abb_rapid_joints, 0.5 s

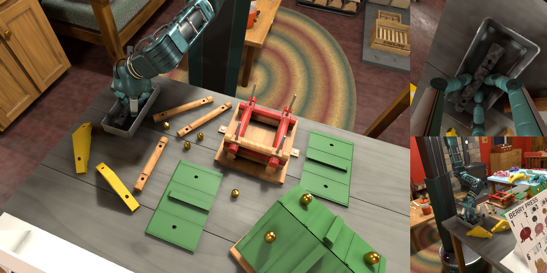R joints 34 6 78 -53 -80 -91, 301 -293 24, -10 -20 -98, 42 88 -22, 25, tips 0 -23 152, 16 10 151, -17 10 151. Torso joints 790. Base. Camera 818 -150 590, -56 8 -82, 10 99 2
MoveAbsJ [34.3,6.4,78.3,-52.9,-79.7,-91.4], vmax, fine, tool0;
g_MoveTo 24.6;
Set_thumb [0.0,-23.4,152.0];
Set_index [16.5,9.5,151.2];
Set_middle [-16.9,9.7,150.7];
Set_torso [789.6];
Set_base [0.0,0.0,0.0];

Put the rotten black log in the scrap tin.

MoveAbsJ [34.3,6.3,78.4,-52.9,-79.8,-91.4], vmax, fine, tool0;
g_MoveTo 27.9;
Set_thumb [0.0,-24.6,152.1];
Set_index [18.5,10.5,151.3];
Set_middle [-19.0,10.8,151.1];
Set_base [0.2,0.0,0.0];
